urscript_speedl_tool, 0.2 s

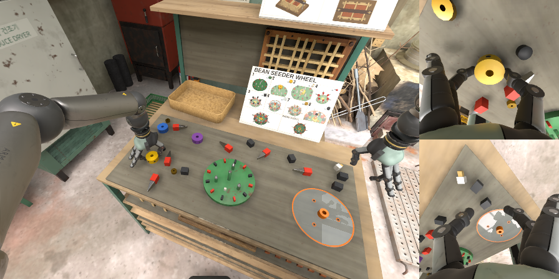R 562 581 371, 0 100 -1, 47 0 -88, 55, tips 0 -38 145, 23 101 131, 0 35 146, -23 101 131. L -266 685 514, -1 100 1, 92 1 39, 47, tips 0 34 144, 23 -90 139, 0 -30 146, -23 -90 139. Base. Head 0 48. Camera 723, 0 75 67, 100 0 0

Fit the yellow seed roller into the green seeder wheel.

speedl(in_tool([0.000, 0.000, 0.000, 0.00, 0.00, 0.00]), a=5) # right
rq_move(143) # right
set_thumb([0.000, 0.000, 0.000]) # right
set_index([0.000, 0.000, 0.000]) # right
set_middle([0.000, 0.000, 0.000]) # right
set_ring([0.000, 0.000, 0.000]) # right
speedl(in_tool([0.001, 0.000, -0.002, 0.00, 0.00, 0.00]), a=5) # left
rq_move(190) # left
set_thumb([0.000, 0.000, 0.000]) # left
set_index([0.000, 0.000, 0.000]) # left
set_middle([0.000, -0.001, 0.005]) # left
set_ring([0.000, 0.000, 0.000]) # left
set_base([0.000, 0.000, 0.00])
set_head([0.00, 0.00])
